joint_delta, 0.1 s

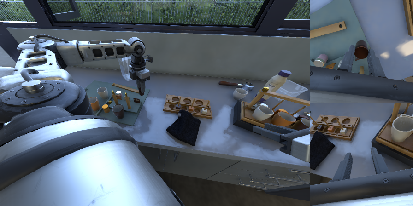R joints 101 46 -119 108 -85 13 -4, 502 -53 124, 40 71 -58, 87 -49 0, 41. L joints 81 91 -84 109 -91 87 15, 347 447 95, 1 0 -100, -7 -100 -1, 28. Torso joints 413. Base. Head 48 45. Camera 95 60 439, 48 52 -71, 74 -67 0

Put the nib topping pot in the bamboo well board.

L500432513515494517561489 B500500500
